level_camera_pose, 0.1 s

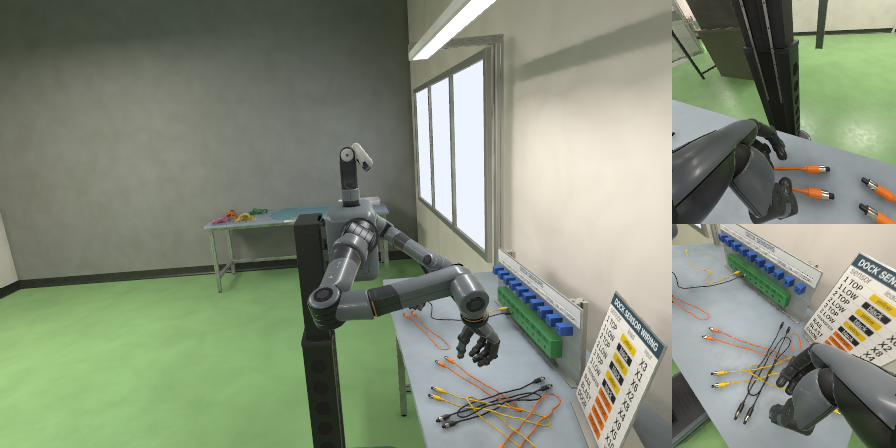R 300 605 1011, -37 91 18, 90 31 31, 24, tips 17 26 124, 25 67 125, 6 67 125, -14 67 121. L 287 780 1724, -12 89 44, 73 -22 65, 12, tips 17 -26 107, 26 -66 109, 6 -44 75, -13 -40 67. Base. Camera 849, -2 22 98, 100 9 0
R575651503463591518590531531024t500500500i500500500m500500500r500500500 L572695681488589544573478565012t500500500i500500500m500500500r500500500 B500500500

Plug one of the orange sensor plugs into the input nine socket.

L570699682496589545584479549012
